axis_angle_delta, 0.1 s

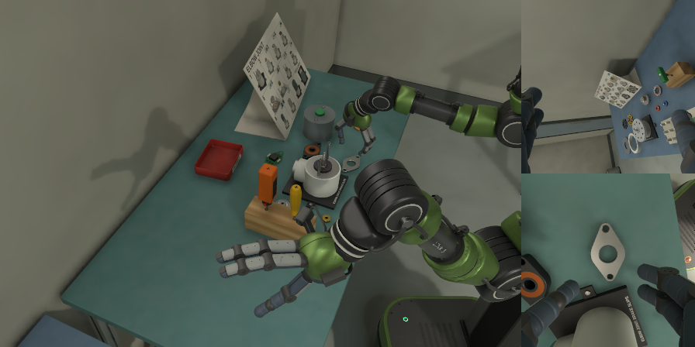R 409 -381 914, -1 1 -100, -78 63 2, 59, tips 0 -39 146, 12 38 146, -12 37 147. L 717 391 1312, 92 25 -32, -30 -8 -95, 126, tips 0 75 145, 12 -74 147, -12 -74 147. Base. Camera 698 749 1888, 0 -72 -70, -100 -1 0

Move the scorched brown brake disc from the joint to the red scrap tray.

right position: 2.4 2.4 5.6; rotation: 0.54 0.84 0.08 0.3; thumb: 0.0 0.0 0.0; index: 0.0 0.0 0.0; middle: 0.0 0.0 0.0
left position: 0.0 0.0 0.0; rotation: 0.16 0.98 -0.13 0.1
base: 0.0 0.0 0.0
